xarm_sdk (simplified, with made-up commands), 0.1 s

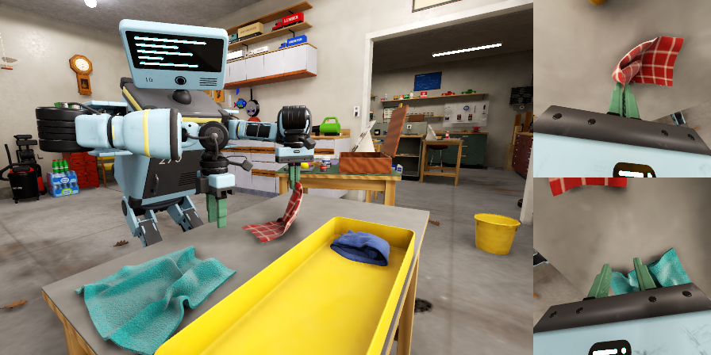R 565 -172 85, -1 -1 -100, 98 -17 -1, 40. L 606 100 133, 0 0 -100, -59 -81 0, 2. Base. Camera 1068 -535 302, -66 73 -18, 74 67 -2
right.set_servo_cartesian([564.8, -172.4, 85.2, -179.3, 0.6, 80.1])
right.set_gripper_position(306)
left.set_servo_cartesian([605.6, 100.3, 132.8, 180.0, -0.2, -35.9])
left.set_gripper_position(16)
base.move(0.0, 0.0, 0.0)

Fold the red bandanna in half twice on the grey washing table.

right.set_servo_cartesian([577.2, -136.4, 77.1, -179.4, 0.5, 80.1])
left.set_servo_cartesian([609.4, 120.2, 122.9, 180.2, -0.2, -58.9])
left.set_gripper_position(0)
